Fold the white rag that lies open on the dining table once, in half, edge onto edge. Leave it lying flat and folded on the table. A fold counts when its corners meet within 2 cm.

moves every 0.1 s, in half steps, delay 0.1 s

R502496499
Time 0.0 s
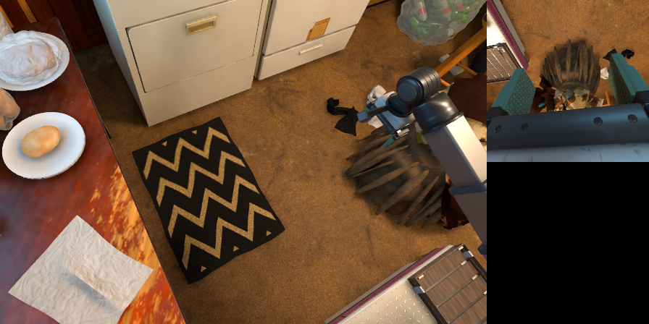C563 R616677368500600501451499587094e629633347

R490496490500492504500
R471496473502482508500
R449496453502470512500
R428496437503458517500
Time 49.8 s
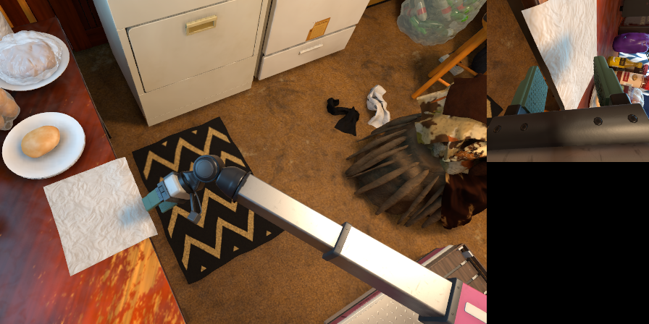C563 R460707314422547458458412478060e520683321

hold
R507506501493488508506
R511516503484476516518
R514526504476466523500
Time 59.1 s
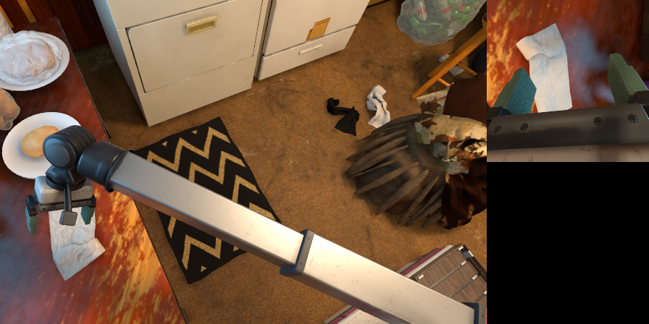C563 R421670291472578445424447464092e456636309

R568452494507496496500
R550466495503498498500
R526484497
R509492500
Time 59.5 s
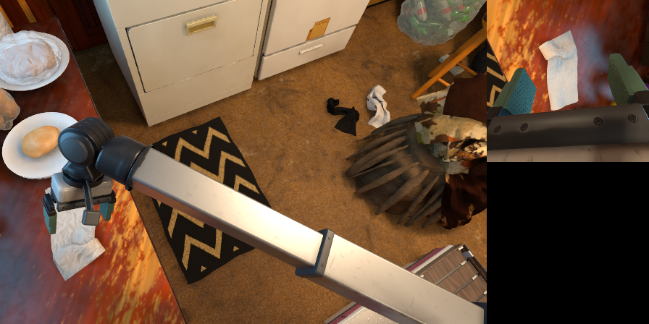C563 R433662291475581448424450459092e468626306

hold
hold
R485512502501502511495
R465532503503506521483
R446554505503510530500
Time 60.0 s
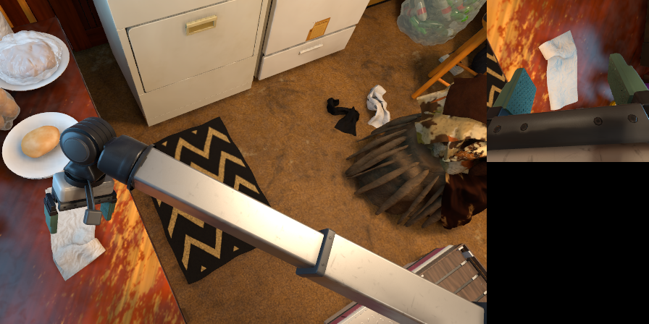C563 R432663291472581448425448459090e469627306

R436570508503510537491
R436582508504510539500
R443592509503510535495
R455596509503508526500
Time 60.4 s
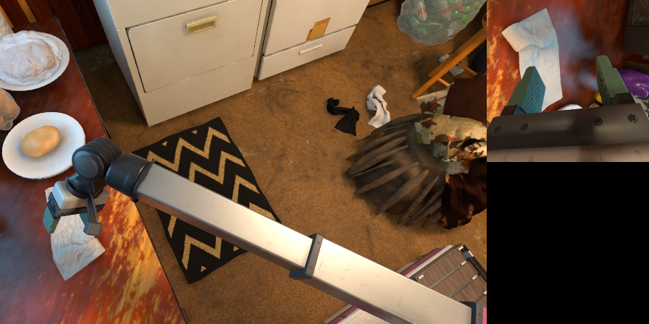C563 R419678292449572452438431463066e467645306

R465596511502506520500
R478586510501504513500
R489572509
R497552506501502502500
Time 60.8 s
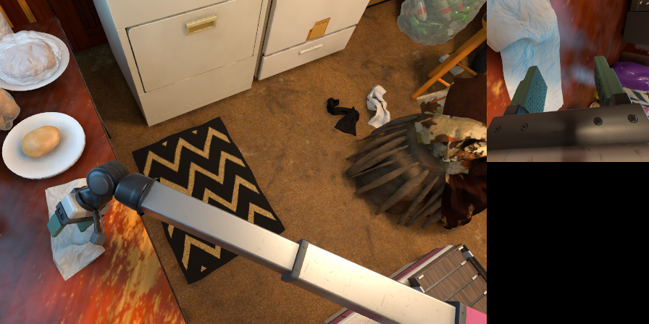C563 R410700295437564455447423464061e465668306

R499540503
R501526502
R504518503500498500500
R514508513500490500500
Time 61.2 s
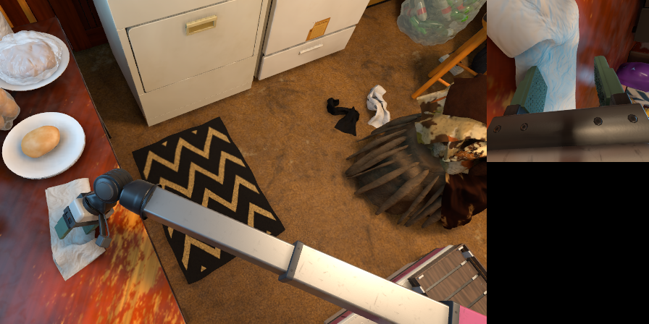C563 R409710296436563456448422465061e464678307

R525500525500480500500
R535500533500474500500
R537500537500472500500
R536500535500474500500
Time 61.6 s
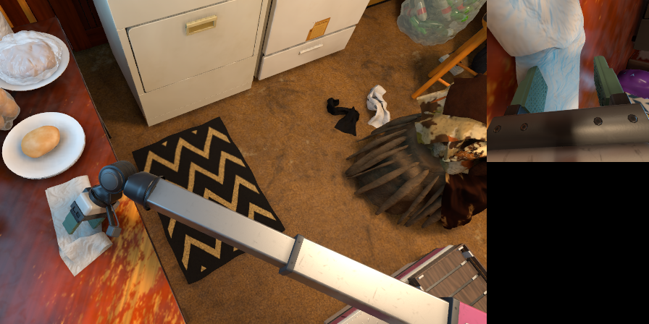C563 R414711300442563448453422459060e465679315

R531496531500478500500
R525474516
R519448494502500499500
R529430461503510496500
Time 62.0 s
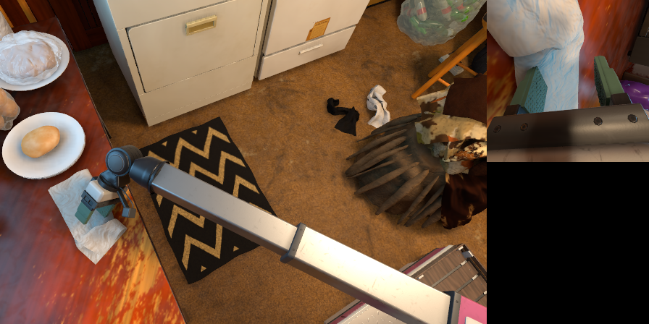C563 R419710306450563440459422452061e467678324

R538430437504516495500
R539452435504514495500
R530474451505510497500
R515488473
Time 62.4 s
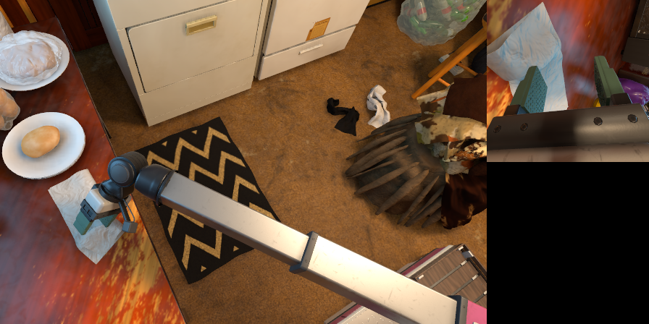C563 R426698295447566447453425454061e475666311

hold
hold
R503494501
R507494501500498500505
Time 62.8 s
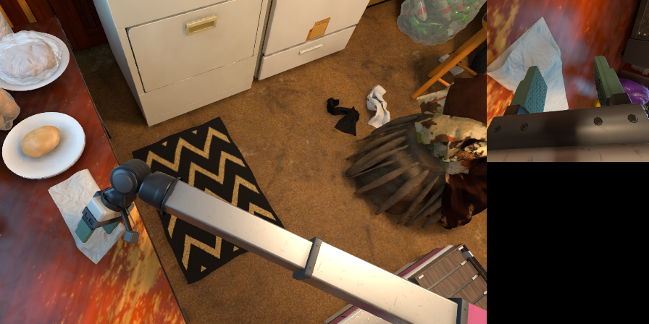C563 R428697292446567449452426454061e478664307

R521498509498494501500
R536504519495486503514
R545516523491480508500
R544526521488476511500
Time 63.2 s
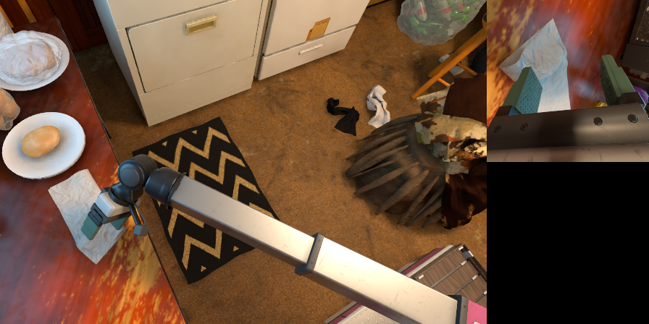C563 R433698295449565443456424453075e480666310

R527528508488480511500
R504526491489490509500
R493518483492496507500
R491512484
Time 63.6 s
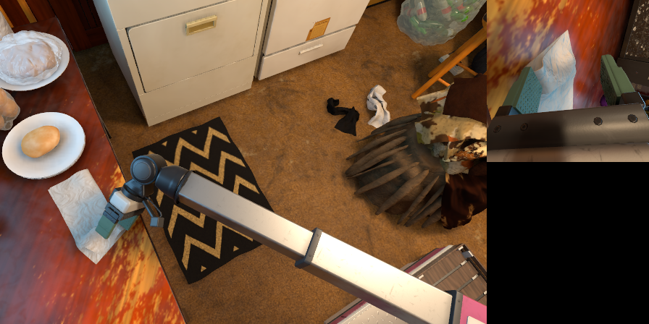C563 R437705295452556432467417455075e483676317

R491510484
R491510484
R491508484
R494506485500502500500
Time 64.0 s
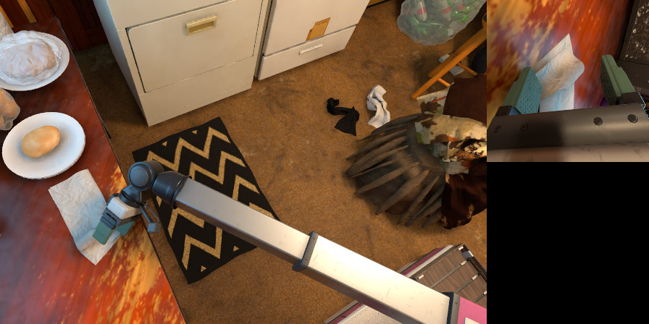C563 R434708292451555432468416456075e481680315

R498502485500508500500
R502500483500514500500
R503500480500518500500
R503500480500520500500
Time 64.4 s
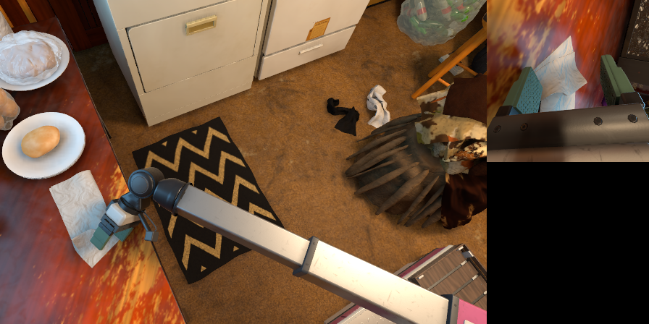C563 R433709289446555436465416458074e482681311

R504500479497520499500
R506500478497520499500
R506500478500520500500
R507500480500518500500
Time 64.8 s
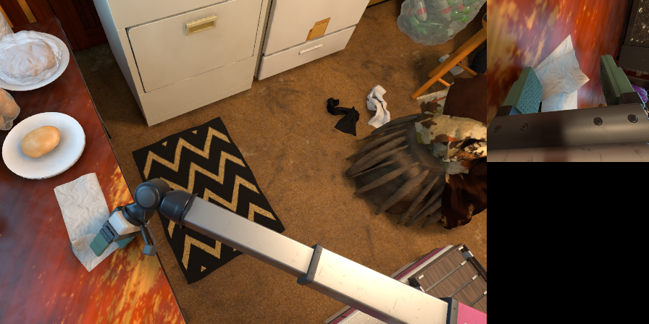C563 R434709285438555444460416463074e487681303

R508500482499518498500
R509496483497516499500
R509480491
R505458502500500500492
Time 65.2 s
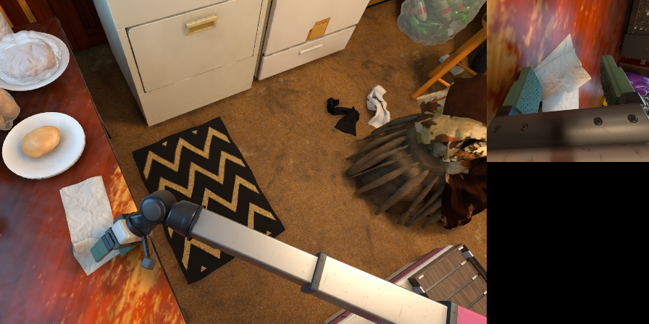C563 R435709282432554452455416469075e492681296

R500434516505494493500
R495426528510492485485
R492438530514494483500
R493458525512496484500
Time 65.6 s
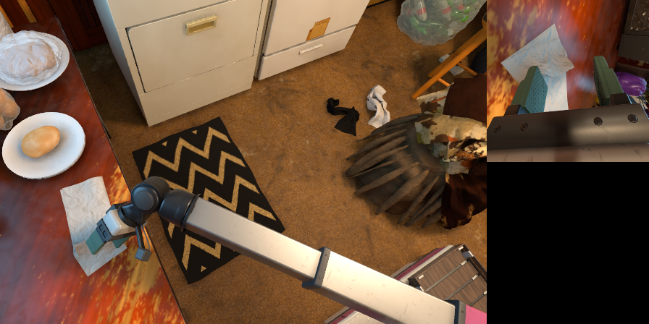C563 R434696286438562452451421463060e489668299

R496476514
hold
hold
hold
R502498499492510493500
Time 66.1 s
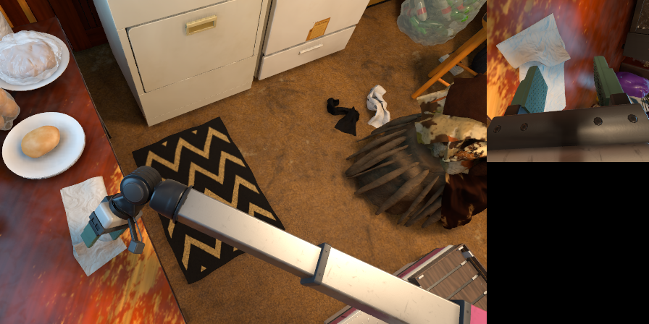C563 R433693288442567454447426459060e485661301

R500502500479522487500
R496506500468536479500
R496510500460544474500
R496512500455548473500
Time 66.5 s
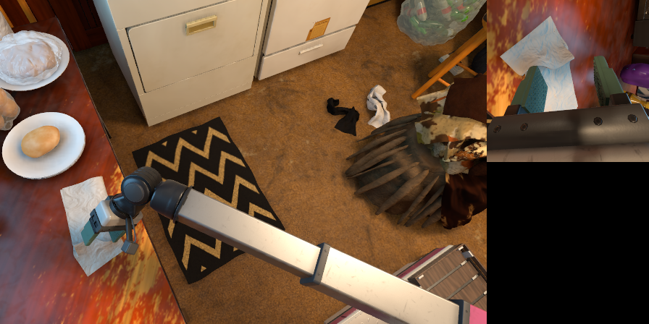C563 R433694289441566453435427479060e485663301

R497510502454550471500
R497510502454550471500
R497510502454550471500
R496510500454550471500
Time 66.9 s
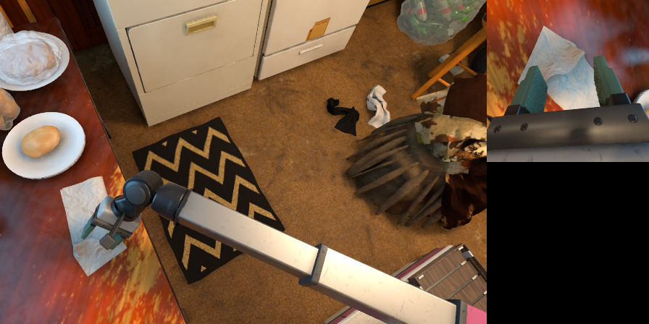C563 R431698289438563454422444528060e485667301

R496510500454550471500
R497510502455550473500
R497510502458548473500
R497506499465538478500
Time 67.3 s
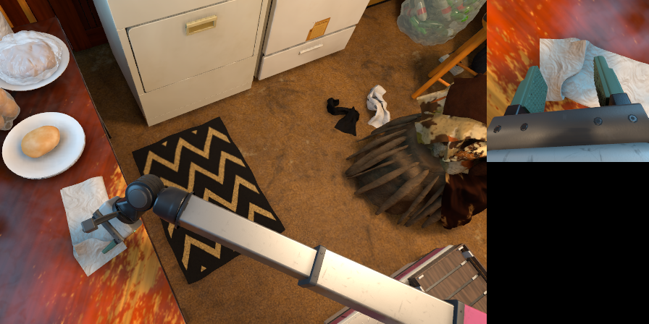C563 R430701289434562457433478570060e485671300

R499504498475526484500
R500500500488514491500
hold
hold
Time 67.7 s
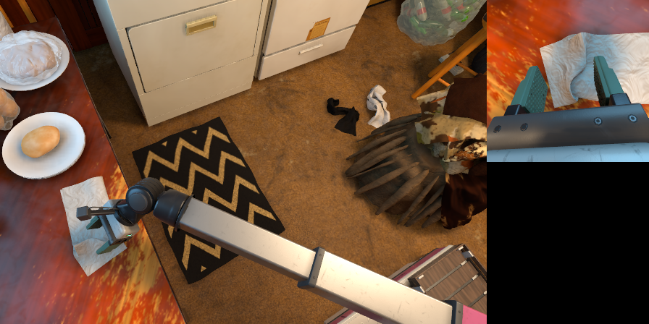C563 R429703289433562459448500585060e485673300

hold
R513516499499500503493
R523538501497500504492
R520542503
R510536501
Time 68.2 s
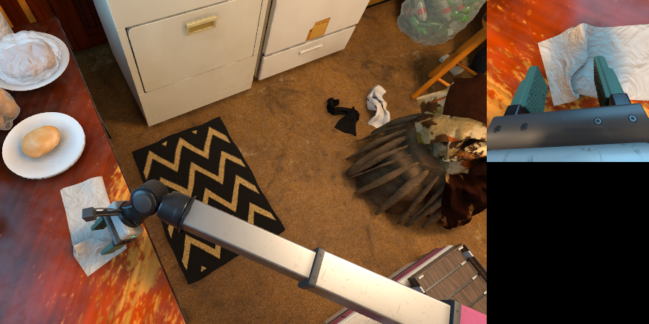C563 R431708290432561458448501585060e488677300

R504530500
R504522500
R503508501
hold
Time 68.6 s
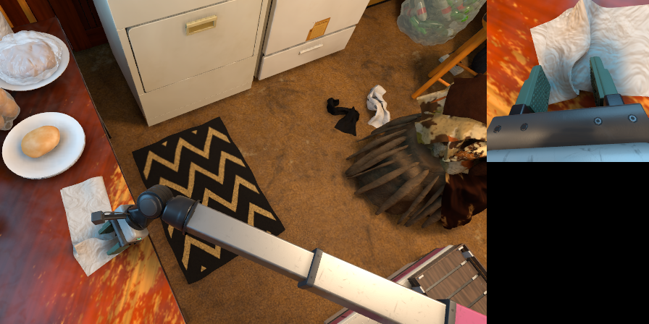C563 R432715290432560458448501585052e489684300

hold
hold
R503502498503500501505
R504500495503500501511
R506500494
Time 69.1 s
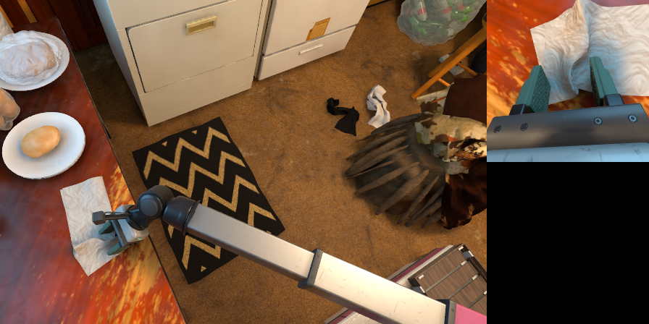C563 R432715290431560458448500586059e489684300

R507502492500498500507
R507502492
R506500490502500499508
R508500489
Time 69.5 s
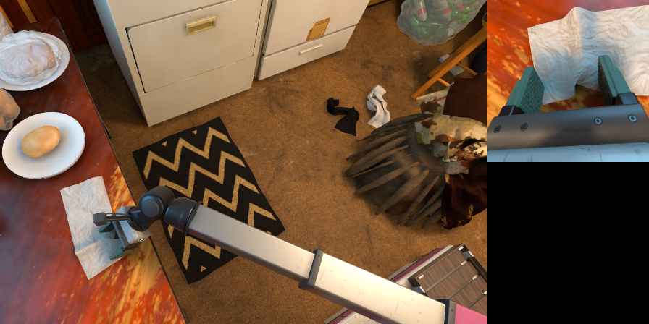C563 R433715289432559458448500585077e490685299

R508502489502500499507
R506500490
R507500492
R505500493
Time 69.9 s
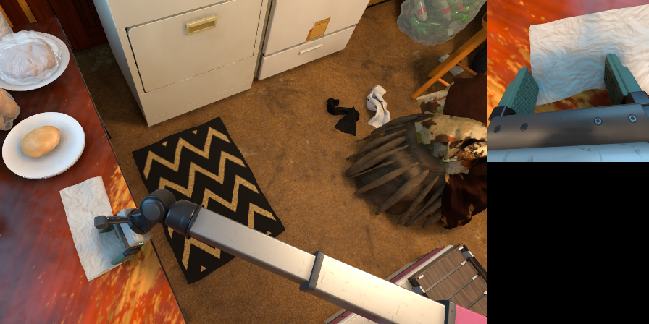C563 R434715287432560458448500586084e491684298

hold
hold
R503478498
R504452500502498499503
R503422514502500499500
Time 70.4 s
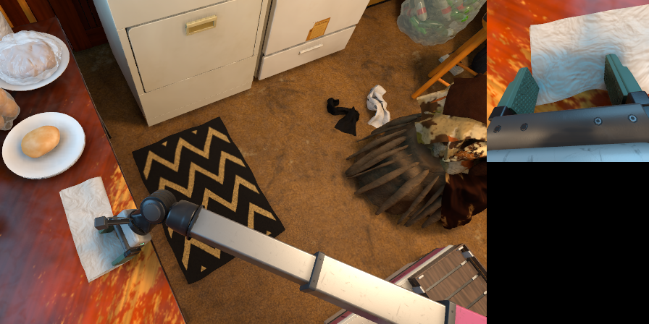C563 R435714287432560458448500585084e491683297

R500406532501502497507
R495410553503502496500
R492424567504502495503
R492444559
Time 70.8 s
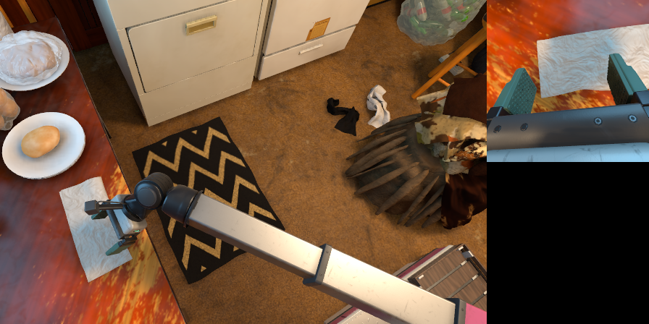C563 R434697293433562460449500586091e490667303

R494464542501500497500
R499482523
R501490506
hold
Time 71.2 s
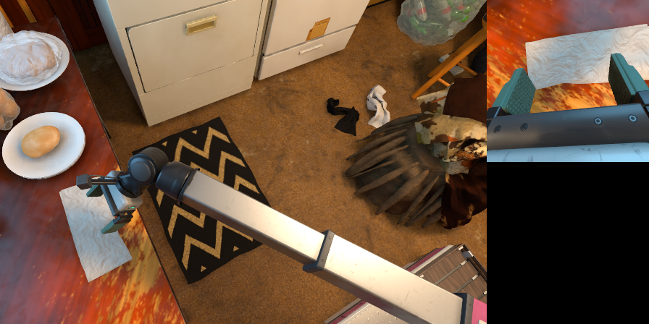C563 R432690303434564461449501586094e487659311

hold
R485498518506502490492
R465504540512502477476
R445516561520502466500
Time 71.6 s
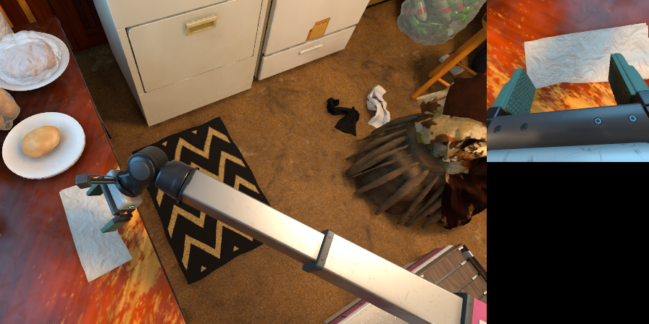C563 R431690305436567462450500586086e485658312

R433528572526504456488
R431546573527504450500
R439560564527502450500
R461562540523502460500
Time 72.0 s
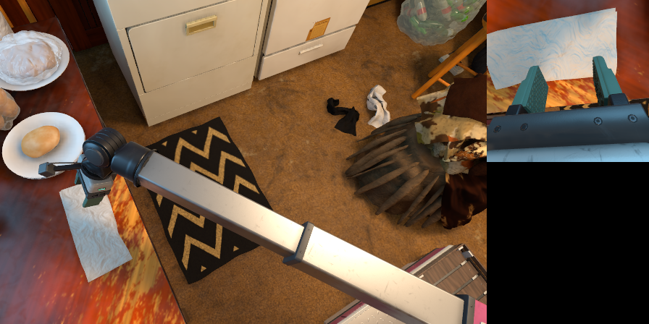C563 R417697319459588477452501587058e460655319

R479554519517502470500
R491548505512500480500
R497542502508500486497
R500536500506500490497
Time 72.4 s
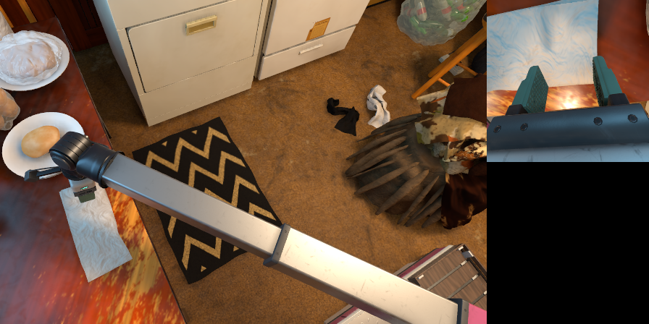C563 R410711325482598490452501588058e442663320

R502530499505500493497
R502516499
R502502499
hold
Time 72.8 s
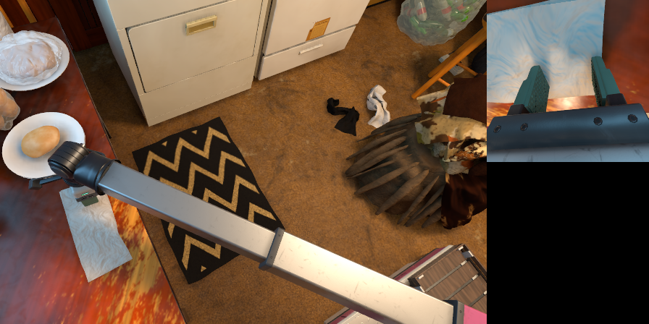C563 R410718325488599493453500588055e440669318

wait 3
R503470501499500503505
R505442502498500505514
R511410503492498511500
R517392506487496519508
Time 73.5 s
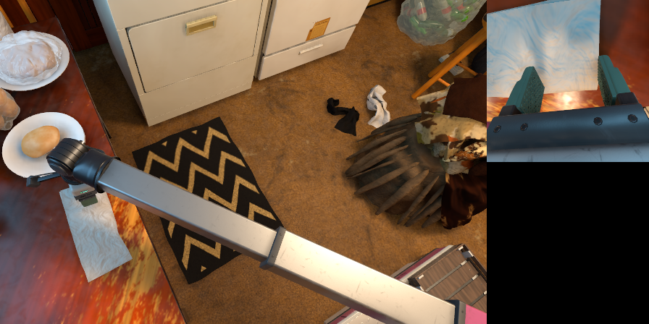C563 R410713325486599493453500588069e441664318

R529384511482490526500
R536386512477484533508
R548390517470480540500
R557394521465476545506
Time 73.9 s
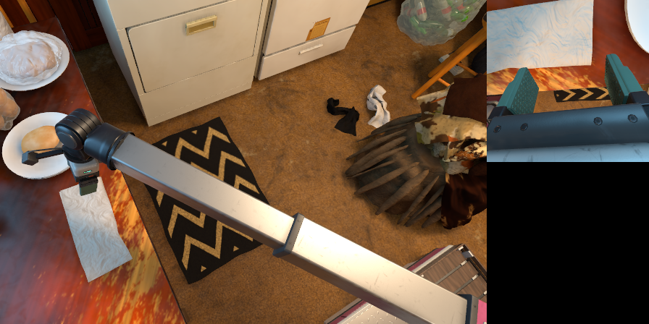C563 R416690327470593479446502584085e453646327

R560406521463472548500
R559420520464472546503
R549440518470478537500
R534458511478486526500
